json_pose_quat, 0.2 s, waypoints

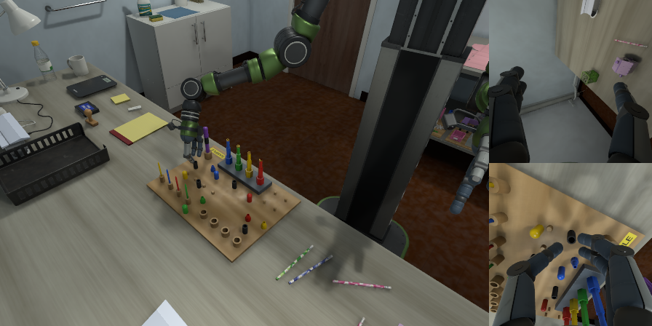R 467 -532 69, -1 0 -100, -93 -37 1, 21, tips 0 -20 145, 12 19 146, -12 19 147. L 546 221 406, 86 0 -51, -51 0 -86, 126, tips 0 75 145, 12 -74 147, -12 -74 147. Base. Camera 1047 142 775, -60 -46 -65, -60 80 -1
{"right": {"position": [0.467, -0.532, 0.069], "rotation": [0.001, 0.828, -0.560, -0.003], "gripper": 0.021, "thumb": [0.000, -0.020, 0.145], "index": [0.012, 0.019, 0.146], "middle": [-0.012, 0.019, 0.147]}, "left": {"position": [0.546, 0.221, 0.406], "rotation": [0.349, -0.615, 0.615, -0.349], "gripper": 0.126, "thumb": [0.000, 0.075, 0.145], "index": [0.012, -0.074, 0.147], "middle": [-0.012, -0.074, 0.147]}, "base": [0.000, 0.000, 0.000]}

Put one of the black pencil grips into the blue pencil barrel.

{"right": {"position": [0.467, -0.531, 0.067], "rotation": [0.001, 0.828, -0.560, -0.001], "gripper": 0.022}}
